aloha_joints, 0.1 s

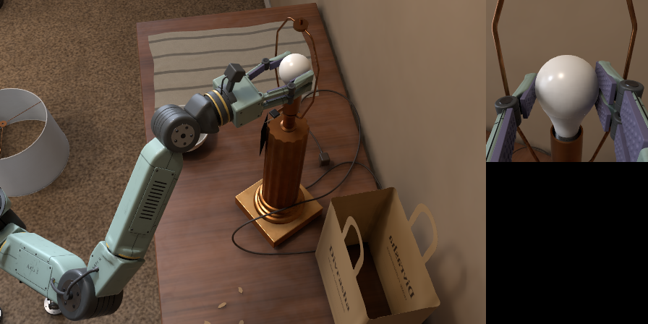R joints 48 107 -49 84 -110 47 27, 899 37 556, 92 38 0, 38 -92 0, 55. Torso joints 529. Camera 695 -623 1338, 9 52 -85, 99 -16 0
[0.843, 1.865, -0.861, 1.467, -1.911, 0.819, 0.469, 0.46, 0.529]

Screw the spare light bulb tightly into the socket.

[0.827, 1.942, -0.929, 1.541, -2.218, 0.975, 0.811, 0.42, 0.530]
